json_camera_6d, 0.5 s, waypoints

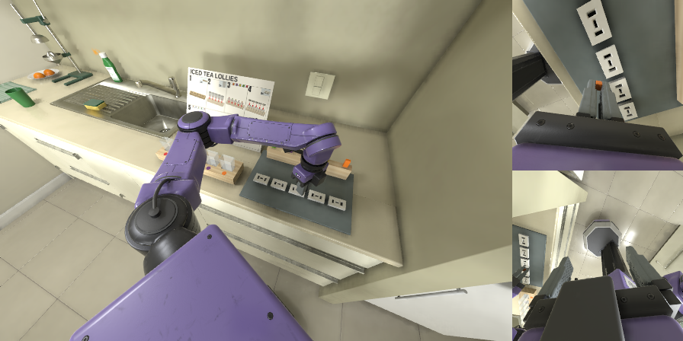R 361 197 151, 0 64 77, 15 76 -63, 94. L 157 62 572, 1 64 77, 83 -43 35, 11. Head 46 50. Camera 562, 0 -64 -77
{"right": {"position": [0.361, 0.197, 0.151], "rotation": [0.988, -0.115, 0.100, 0.152, 0.759, -0.633], "gripper": 0.094}, "left": {"position": [0.157, 0.062, 0.572], "rotation": [-0.555, -0.635, 0.538, 0.832, -0.429, 0.353], "gripper": 0.011}, "head": [0.809, 0.872]}

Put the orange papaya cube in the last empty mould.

{"right": {"position": [0.361, 0.197, 0.151], "rotation": [0.988, -0.115, 0.099, 0.152, 0.759, -0.634], "gripper": 0.094}, "left": {"position": [-0.024, -0.027, 0.605], "rotation": [-0.838, -0.416, 0.353, 0.545, -0.644, 0.536], "gripper": 0.010}, "head": [0.809, 0.872]}
